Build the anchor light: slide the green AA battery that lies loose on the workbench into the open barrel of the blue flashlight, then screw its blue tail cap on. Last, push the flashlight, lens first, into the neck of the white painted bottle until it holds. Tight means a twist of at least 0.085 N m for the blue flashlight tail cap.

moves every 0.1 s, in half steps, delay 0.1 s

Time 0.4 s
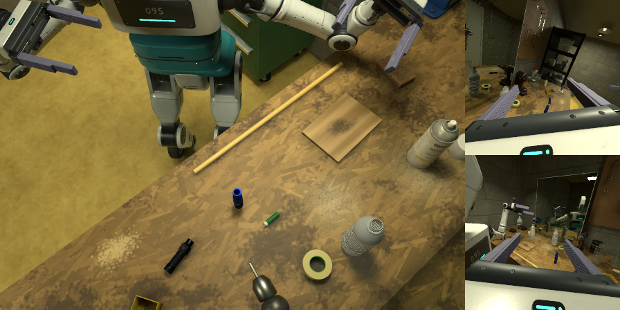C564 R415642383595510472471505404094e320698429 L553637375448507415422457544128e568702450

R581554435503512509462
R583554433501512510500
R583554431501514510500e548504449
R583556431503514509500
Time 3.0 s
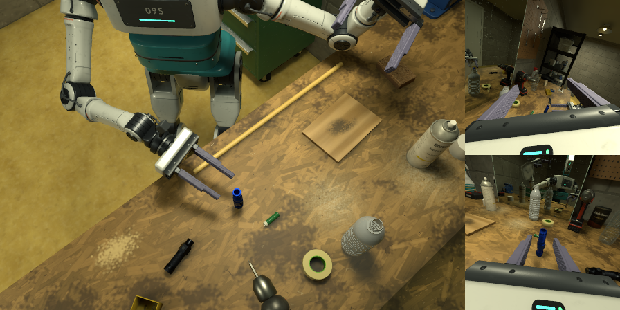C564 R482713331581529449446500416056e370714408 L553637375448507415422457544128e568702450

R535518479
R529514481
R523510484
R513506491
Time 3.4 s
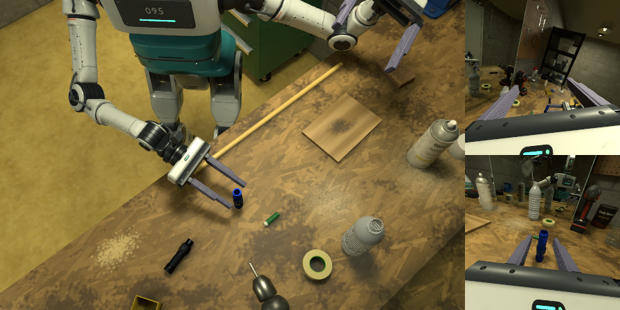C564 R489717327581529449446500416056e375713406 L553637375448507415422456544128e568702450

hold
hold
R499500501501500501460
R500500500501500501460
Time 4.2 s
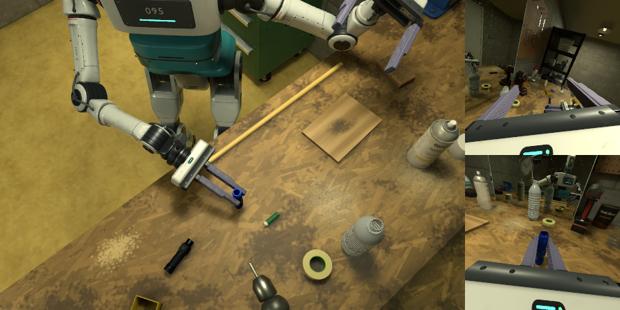C564 R490717326581529449446500416022e377712406 L553637375448507415422456544128e568702450

hold
hold
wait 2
R499490501 L486526483505502490460
R494480503 L474552464509506480460
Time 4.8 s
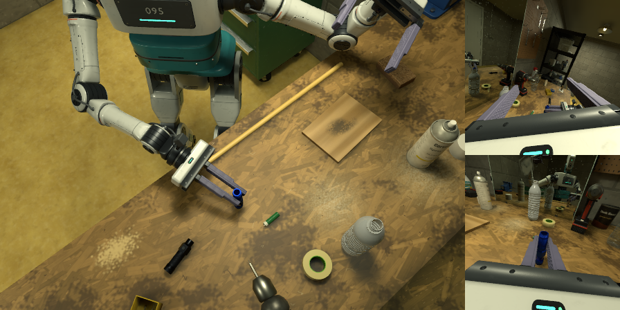C564 R490717326581529449446500416021e377712406 L553637375448507415421457544128e568703450

R473480512 L463574449511510473460
R450486522 L455588440514512468500
R437492529 L451594436514514465460
R434498532 L453596438514516465460
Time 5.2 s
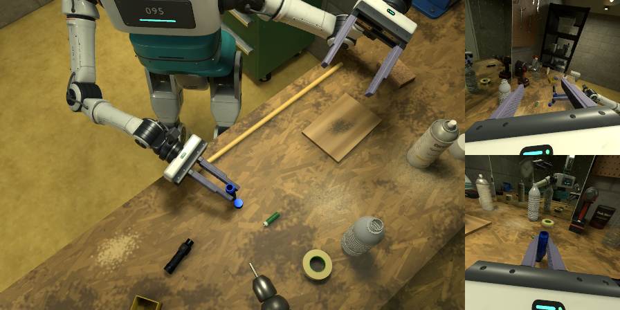C564 R482713330580529448446500416021e368714408 L544655363445527421417471548088e568701450

R432502533e430510525 L453596438515518467460
R435504530e431506526 L453596438515518467465
R451518524 L453594438514518468500
R471528516 L455592438514520471500
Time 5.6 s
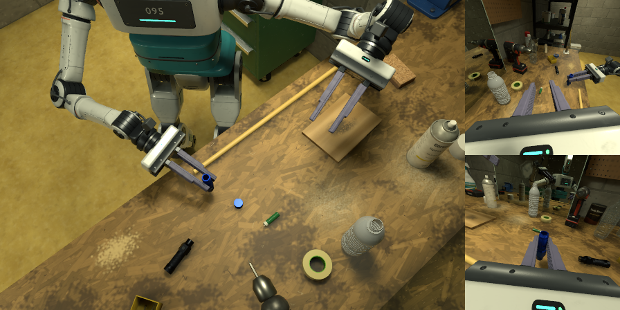C564 R468714337580529448446500416021e354716414 L533676349445550433419486557032e572691448

R487530507 L459586445514520474500
R497524500 L463576449512518475500
R500520500 L466570452511518476500e497338459
R500514500 L469570452512518478500e474348437
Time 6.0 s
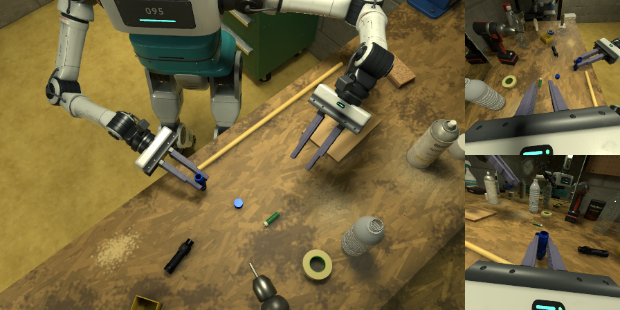C564 R465720338581529449446500416021e352718416 L524695337448568448427496568032e574662442

R500508500 L465574451512518481500e455384414
L465582448508516485500
R501502501 L465592448506512489500
L472582458504506493500
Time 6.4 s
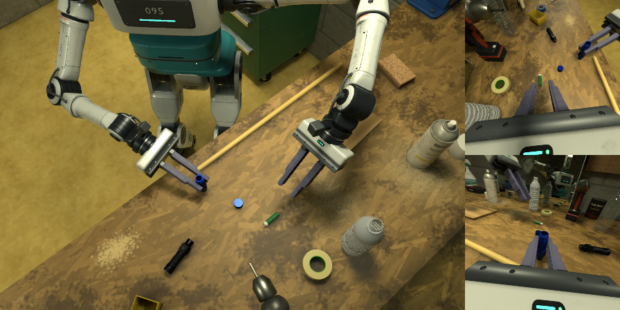C564 R465721338581529449446500416021e352718417 L517713326452579461436499577032e564645421

L483562470500502497500
R500502500 L492534483
L496516493
hold
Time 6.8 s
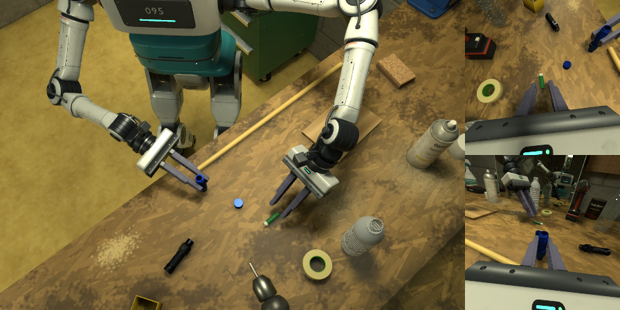C564 R465721338581529449446500416021e352718417 L514725320453580463438500578032e560647415

L499500499
hold
hold
L495512494
L492524488
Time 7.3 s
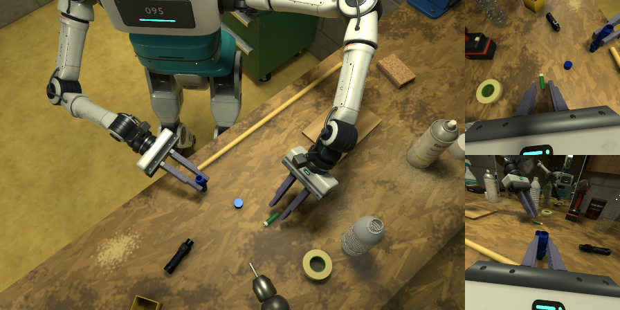C564 R465721338581529449446500416021e352718417 L513726320453580463438500578032e560647414

L492528488
L492524491
L495518494
L496514496
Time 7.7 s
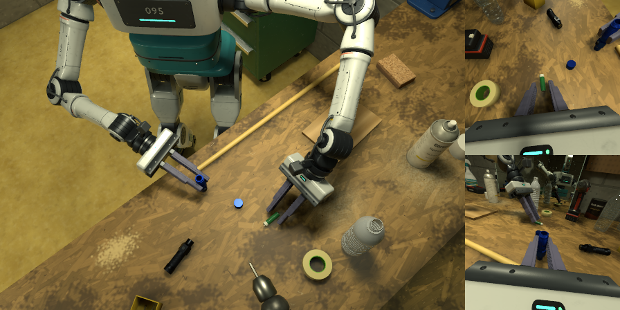C564 R465722338581529449446500416021e352718417 L512731318453580463438500578032e558649411

L497508497
hold
L500502500500498500468
hold
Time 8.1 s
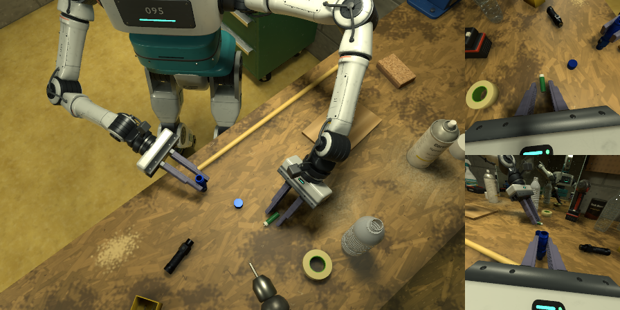C564 R465721338581529449446500416021e352718417 L511733318453580463438500578032e558649410

hold
hold
hold
hold
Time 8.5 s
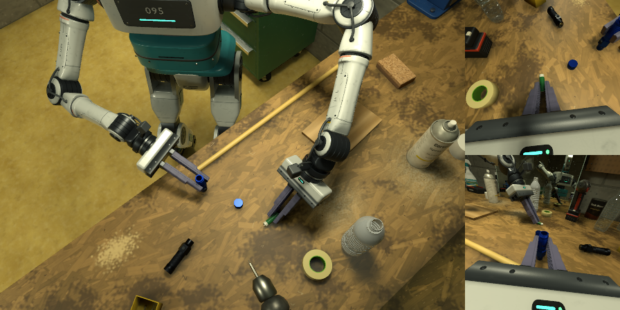C564 R465721338581529449446500416021e352718417 L511733318453580462437500578013e558649410

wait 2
L500472500
L497442500501498501500
L486428505507486510500
L474432510515470519500
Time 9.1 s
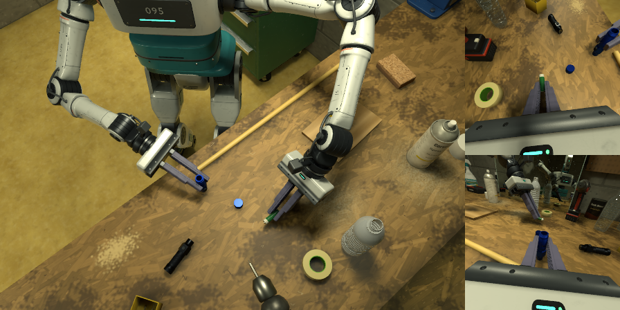C564 R465721338581529449446500416021e352718417 L510722318452579462433496575013e558645413

L466448516526452533500
L460464518534436545500
L455474520539432551500e499472520
L453476522541432552500e495468518
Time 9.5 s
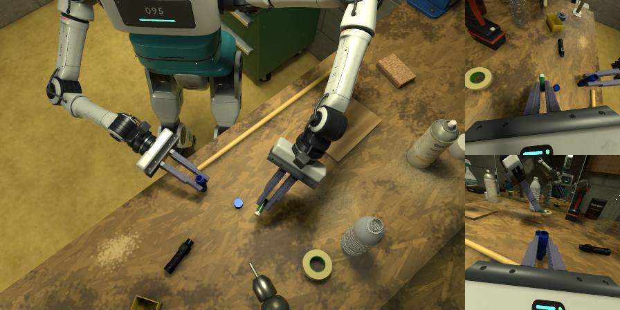C564 R465722338581529449446500416021e352718417 L501713322446573458416458534013e558638418

L451478524544434552500
L451476524545438554500
L450476522546440555500
L451478524548442557500
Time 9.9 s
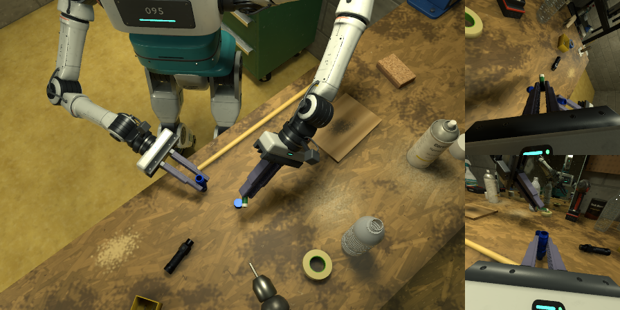C564 R465721338581529449446500416021e352718417 L490708328440564453439425475013e557632421

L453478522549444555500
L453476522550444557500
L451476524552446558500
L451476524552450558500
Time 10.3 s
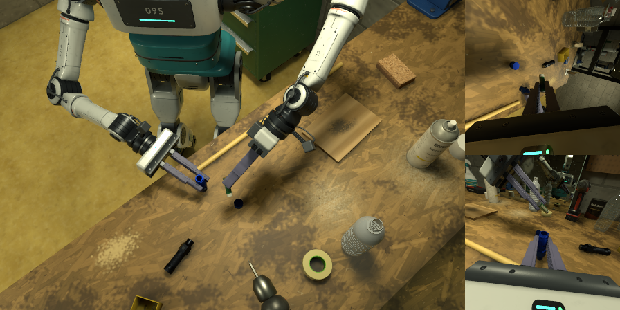C564 R465721338581529449446500416021e352718417 L479703333434555449495429430013e557629424

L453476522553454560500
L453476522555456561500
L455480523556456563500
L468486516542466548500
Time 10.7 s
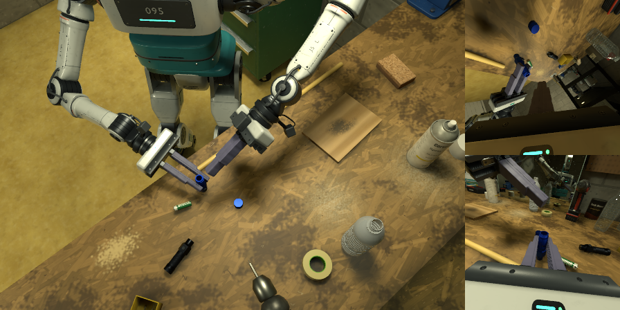C564 R465721338581529449446500416021e352718417 L468698338429545446548474416000e560633425

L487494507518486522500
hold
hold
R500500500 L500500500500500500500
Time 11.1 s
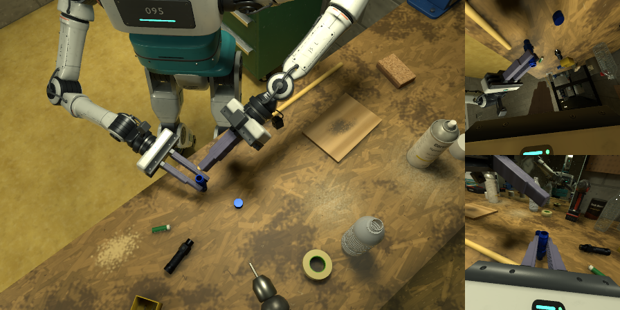C564 R465721338581529449446500416021e352718417 L467697339429543445555486418000e561635426

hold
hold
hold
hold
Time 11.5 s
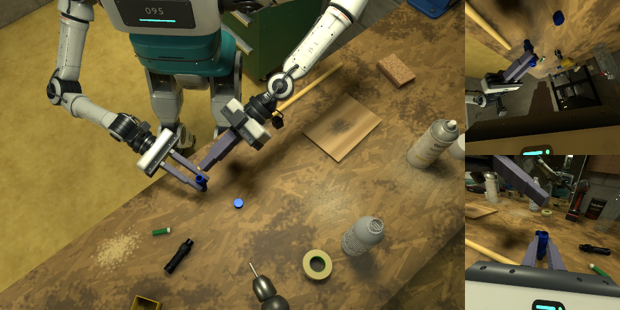C564 R465722338581529449446500416021e352718417 L467697339429543445555486418000e562635426

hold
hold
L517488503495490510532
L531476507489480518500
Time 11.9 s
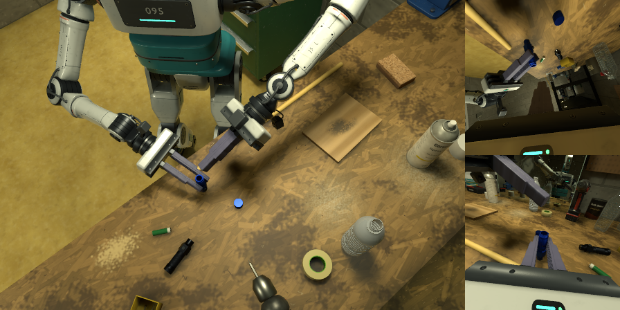C564 R465722338581529449446500416021e352718417 L467696339429542444556486419000e562635426

L532474508489480518500
L527478505492484515500
L524482505494486514500
L522482506492488515500
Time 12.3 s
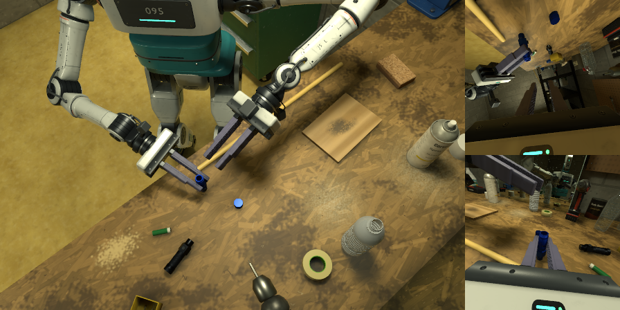C564 R465722338581529449446500416021e352718417 L474691341433528431569489428032e572653436

L517480506492488515500e516590537
L527478505491482520500e507618546
L539472504485474528500e494646558
L532476502486478524500e484616542
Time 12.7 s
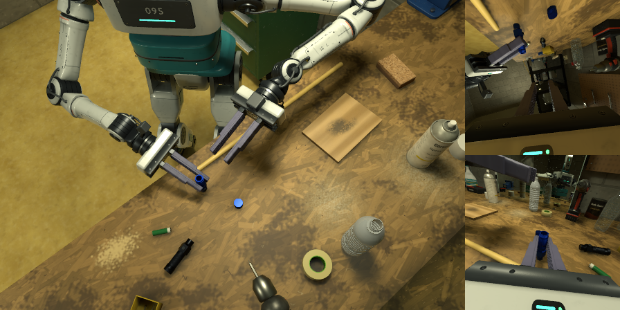C564 R465722338581529449446500416021e352718417 L481686342441511420581496441032e574682449

L504488496497492506500e491542503
L488504490504500493500e502480476
L485508490506504489500e507452469
L489508491507504488500e505448470
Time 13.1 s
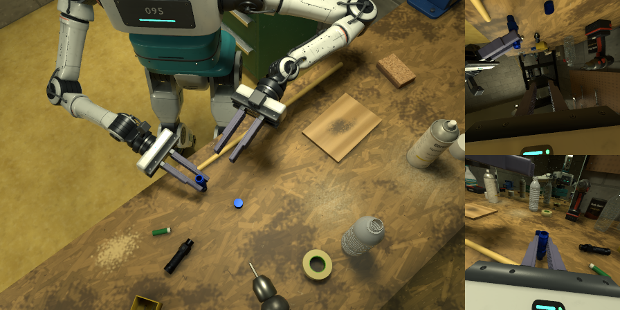C564 R465722338581529449446500416021e352718417 L480685341443511418582496443032e574683446

L489508491507502488500e501464472
L489508491506502489500e498480474
L492506488506502489500
L491508487507502488500
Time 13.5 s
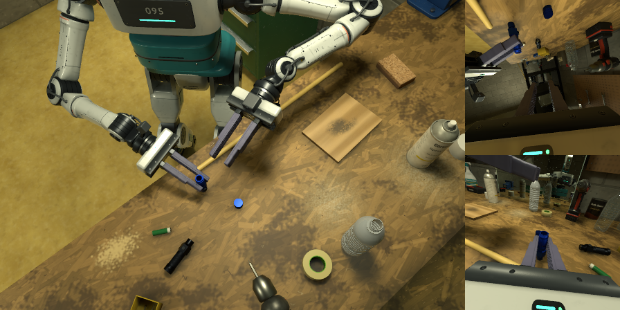C564 R465722338581529449446500416021e352718417 L478686339444521420580491441032e574679440

L475514479512506481500
L458522473516510474500e455574414
L449526471518514469500e434574395
L442532467522518463500e419544378
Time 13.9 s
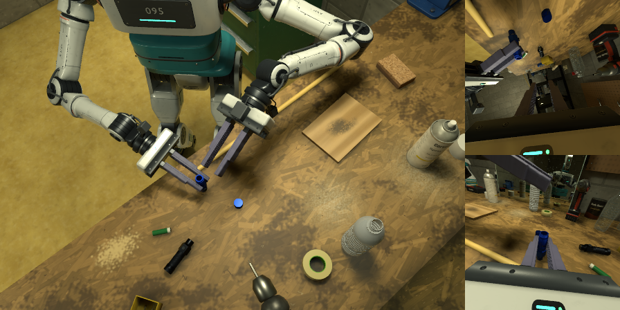C564 R465722338581529449446500416021e352718417 L470691333444540427574484434032e564692423

L435536460525520457500e403508367
L431536455528524454500e388482369
L431534458530526456500e384464384
L433532461528528460500
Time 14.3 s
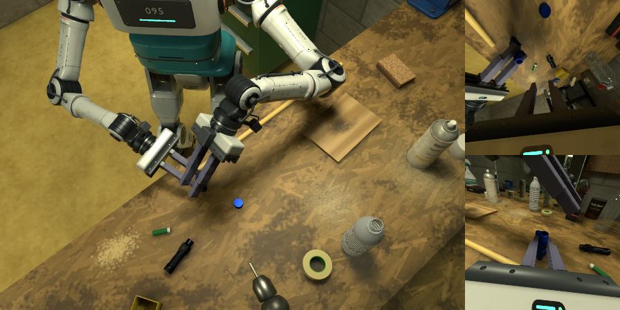C564 R465722338581529449446500416021e352718417 L456698325449568447556479420032e547692401

L436532461528528463500
L445530464525524468500
L456528470522522474500
L463528472521520478500
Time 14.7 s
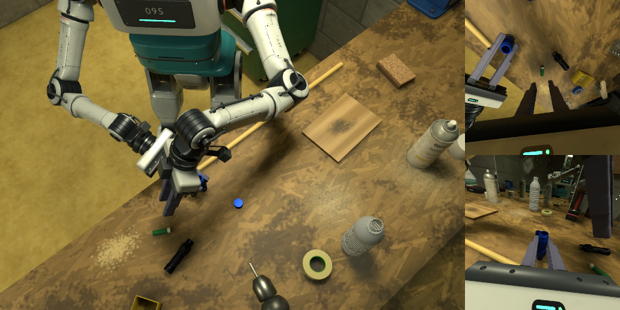C564 R465722338581529449446500416021e352718417 L441706317464590476529486405032e514677381

L463548472516516482500
L464576468509510489500
L475580471504502496500
L488568478
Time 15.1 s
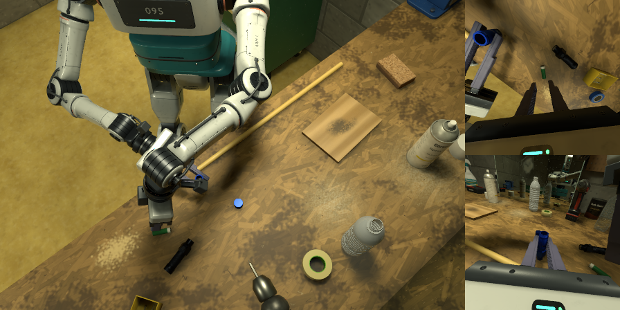C564 R465722338581529449446500416021e352718417 L434717312471595488519493402032e497673379

L496544487497498500500
L499522493
L499508496
hold
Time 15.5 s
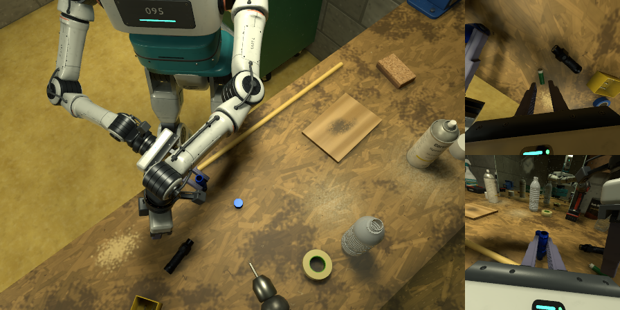C564 R465722338581529449446500416021e352718417 L433725309471595487520493402032e493676380

hold
L496514498
L493526498500502500500
L492530497
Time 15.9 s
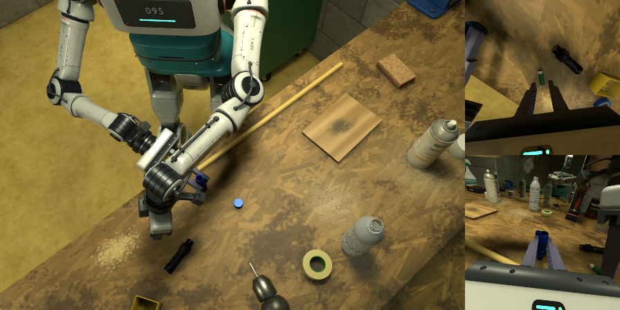C564 R465722338581529449446500416021e352718417 L432728309471595487519493402032e492677380

L494526497500502500500
L497520497
L497514497
L499508499
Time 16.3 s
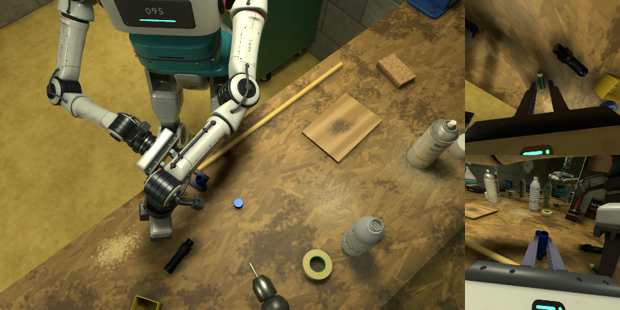C564 R465722338581529449446500416021e352718417 L431733308471595488518493402032e490679380

L500504500
hold
L500504500500500500468
hold
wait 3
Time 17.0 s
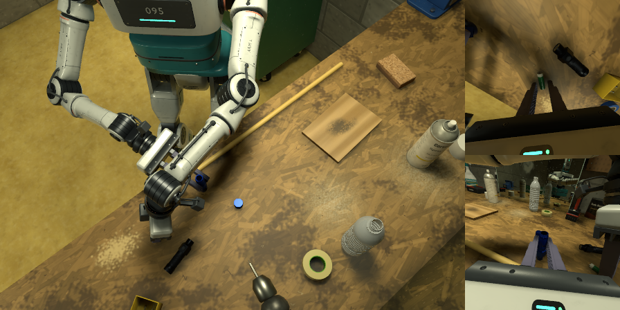C564 R465721338581529449446500416021e352718417 L431733309471595488518493402013e490679380

hold
hold
hold
L503474506
L507440513
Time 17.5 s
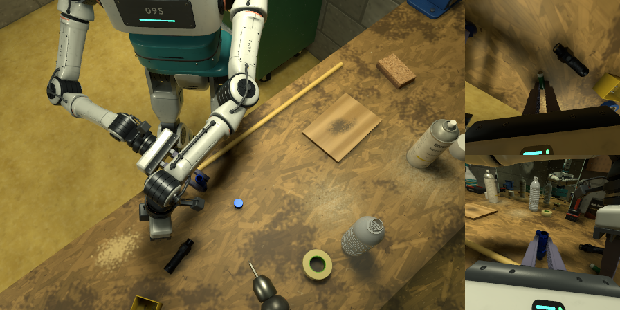C564 R465722338581529449446500416021e352718417 L431731309471595488518493402013e491679380

L509408519
R500496500 L513392523500498503500e529458492
R500480497 L516390523494492505500e552464497
R500460494 L520396522485486511500
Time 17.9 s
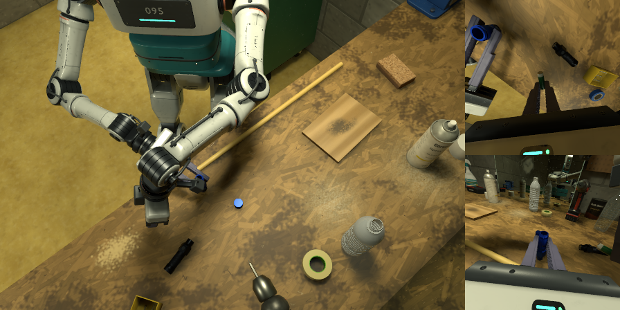C564 R465721338581529449446500416021e352718417 L433712313470594486520492402013e496673379

R500444494 L523406519478478520500
R499434493 L526412514471472527500
R500428492 L528414515469468532500
R499424490 L529408517468468536500
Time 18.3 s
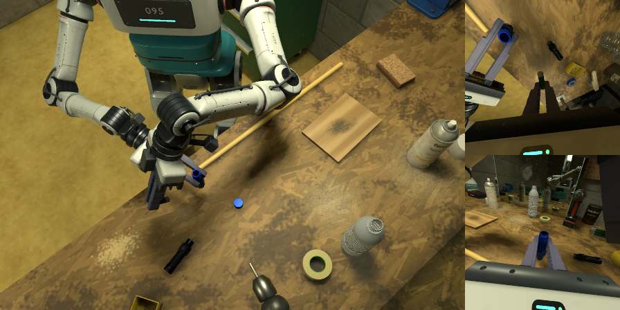C564 R465708336581530449446500416021e353714413 L439691317460583461541478411013e514673381

R497422491 L531406518468470539500
R499422490 L532404519468472539500
R500424492 L533402521467474541500
R499424490 L533402521467476544500
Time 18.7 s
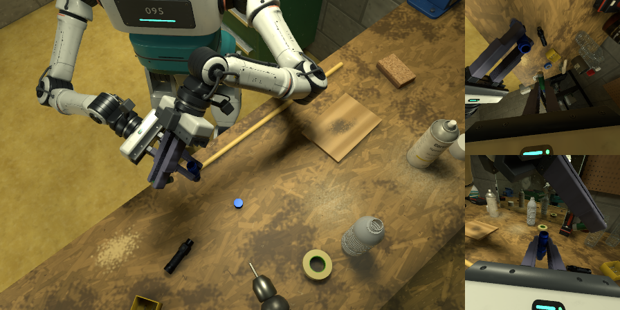C564 R465690334581530449446500416021e354706406 L446669321452556433567474431013e531679387

R499424490 L535402522467478544500
R499424490 L536402524467482544500
R497422491 L536400524467484547500
R499424493499500499500 L537404525467486547500
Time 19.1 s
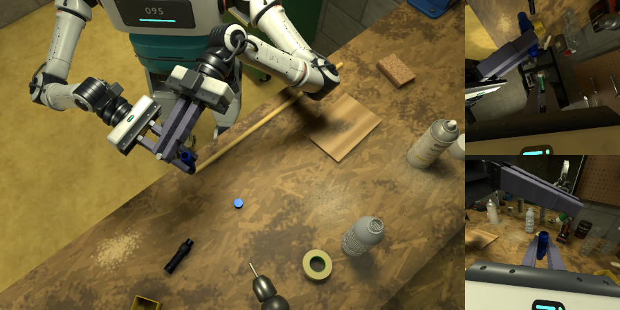C564 R465671332581530449446500416021e357693400 L455644327451514414586488450013e542687395

R499436493 L530436521475490537500
R499454493 L521476513482494525500
R499474496 L511506506490496515500
L503518503
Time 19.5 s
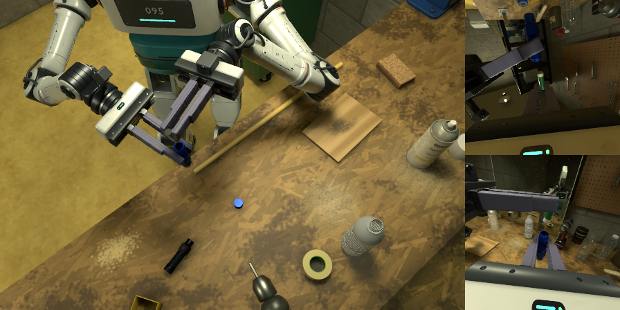C564 R465660331581529449447500415021e359686397 L461637330456491411590500455013e544695400

R500500500 L499516501
L499508499
L500504497
hold
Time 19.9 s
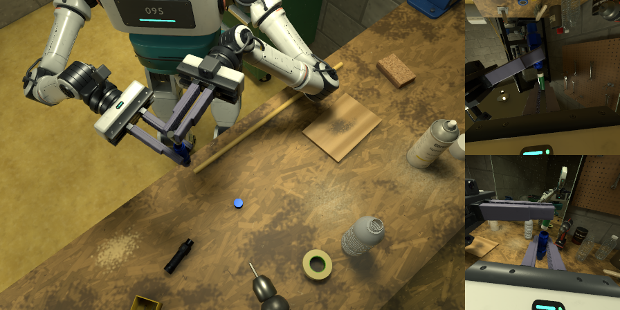C564 R465660331581529449446500416021e359686397 L461639330456491411590500456013e544697401

hold
L496508501499500499500
L493514501
L494512500
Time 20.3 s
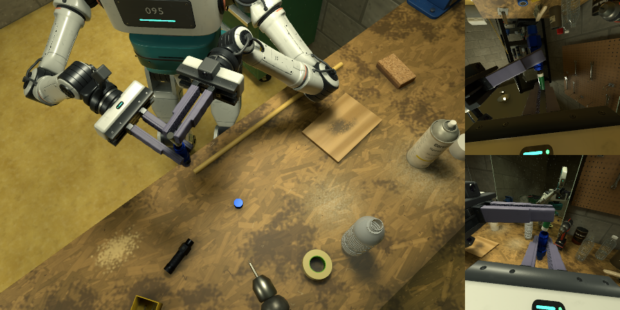C564 R465660331581529449446500416021e359686397 L460641330456491411590499456013e544698401

L497508500
L500504500
L500504500
L500504500496500501500
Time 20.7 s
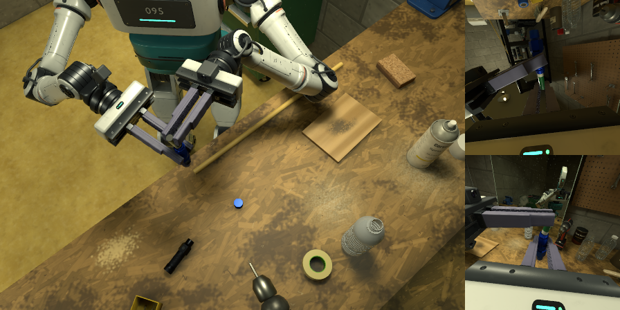C564 R465660331581529449446500416021e359686397 L460642330456491411590500455013e544699402

L501504501493500504500e507514513
L503504503486500508500
R500498500 L504504507477500511500
R501494501 L504506510477500511500
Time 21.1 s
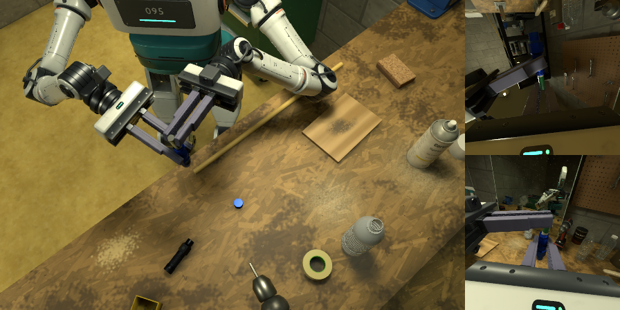C564 R464660331581529449446500416021e359686397 L460643331456479413590499455013e544706407

R500492500 L503504509481500509500
R500490500 L501500504489500505500
R500488500
R501486501
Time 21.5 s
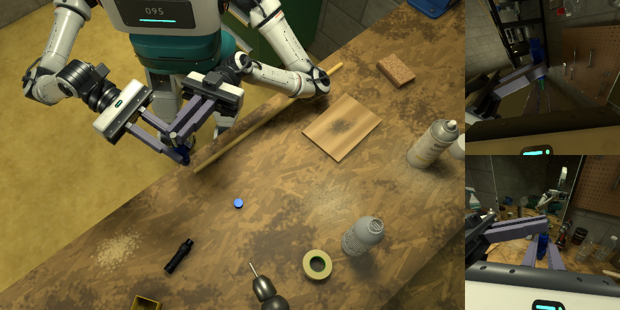C564 R465658331581529449446500416021e359685397 L461643332457469415590499455013e543713411

R501488501
R500494500
R500498500
hold
hold
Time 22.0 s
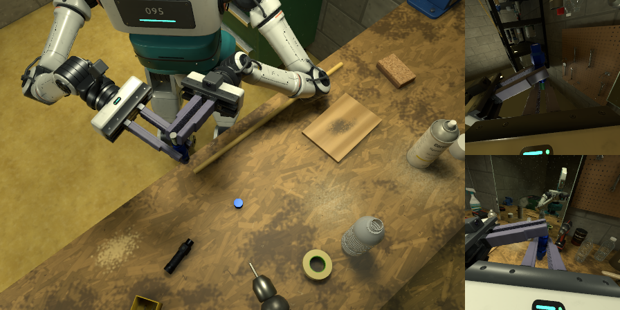C564 R465657331581529449446500416021e360684396 L461643332457469415590499456013e543713411

L500500500500500500519
hold
hold
hold
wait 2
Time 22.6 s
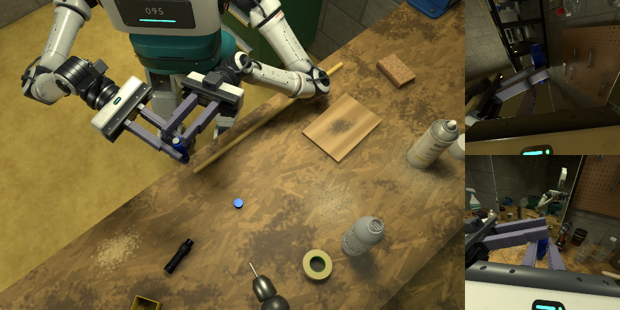C564 R465657331581529449446500416021e360684396 L461643332457469415590499456032e543713411

R500506500 L503500503506500497512
R500518500 L508498512519500491500
R500538503 L512512510536502494500
R500558506 L517542501552502503500
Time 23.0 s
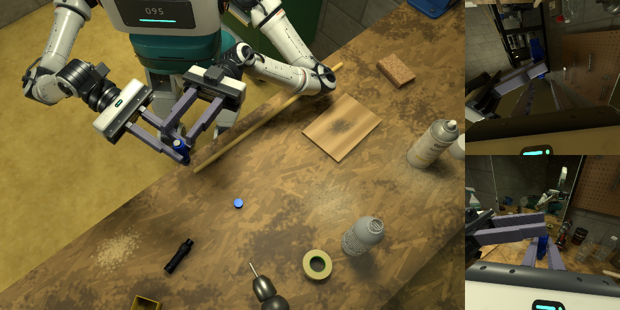C564 R465661331581529449447500415021e359687397 L462644334456483412589503455044e547705408

R500574506 L520564492563502509500
R501586510 L524576488567498514500
R502594514 L524580488569494515500e496470479
R501596513 L523580489567490514500e490472474
